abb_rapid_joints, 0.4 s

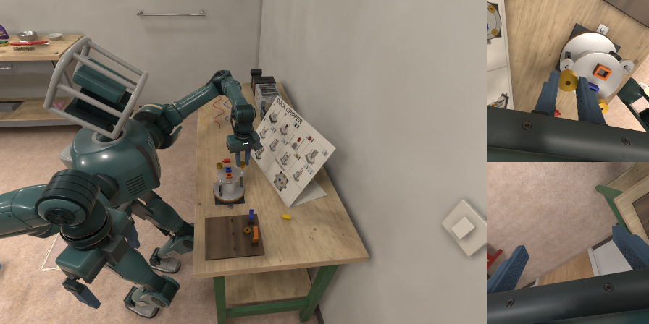R joints 6 131 22 100 -43 105 -157, 317 -361 333, 0 0 -100, 0 100 0, 110. L joints 121 47 -102 109 -67 93 6, 408 190 171, 0 -1 -100, -81 -58 0, 23. Torso joints 246. Base. Camera 606 -522 820, -20 73 -66, 96 29 3
T_ROB_R: MoveAbsJ [5.6,130.7,22.2,100.0,-43.3,104.9,-157.2], vmax, fine, tool0;
T_ROB_R: g_MoveTo 110.0;
T_ROB_L: MoveAbsJ [121.2,47.0,-102.5,109.3,-66.6,93.0,6.3], vmax, fine, tool0;
T_ROB_L: g_MoveTo 23.4;
Set_torso [245.9];
Set_base [0.0,0.0,0.0];

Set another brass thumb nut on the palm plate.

T_ROB_L: MoveAbsJ [120.0,47.5,-103.2,110.3,-67.9,91.8,7.3], vmax, fine, tool0;
T_ROB_L: g_MoveTo 13.8;
Set_base [0.0,-0.1,0.0];
